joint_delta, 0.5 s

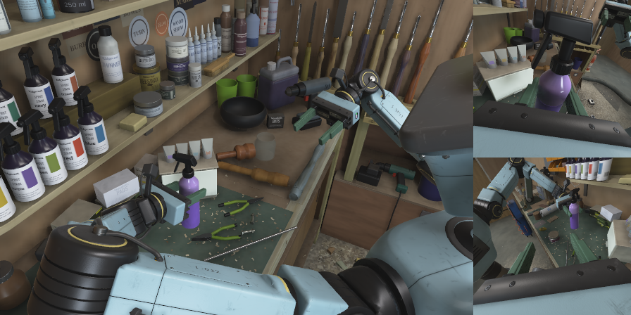R joints 72 14 -42 78 -62 85 -48, 450 40 337, -35 87 -35, 93 38 0, 70. L joints -18 117 -12 108 -141 -41 50, 457 339 222, 58 -77 -27, -80 -60 -2, 47. Torso joints 346. Camera -180 457 780, 76 -28 -58, -32 -95 3

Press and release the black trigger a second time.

R499500500500500500499500 L630373344507591646360490 T501
